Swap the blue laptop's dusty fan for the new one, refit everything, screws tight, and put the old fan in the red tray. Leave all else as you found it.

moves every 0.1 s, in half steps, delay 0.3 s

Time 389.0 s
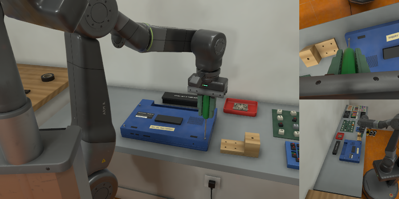C528 R539621442500600500410500544024e466527398

R498498500500384500500
R498498500500384500500
R498500500500384500500
R498500500500384500500
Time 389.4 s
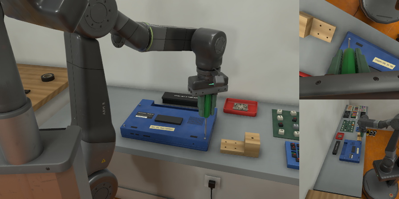C528 R539620442500600500406500467024e466527398

R498498500500384500500
R498498500500384500500
R498500500500382500500
R498500500500382500500
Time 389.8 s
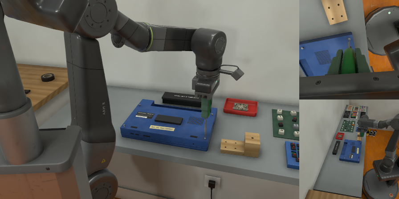C528 R539620442500600500466500406024e466527398

R500502500500384500500
R500502498500384500500
R500502498500392500500
R496504501500434500500
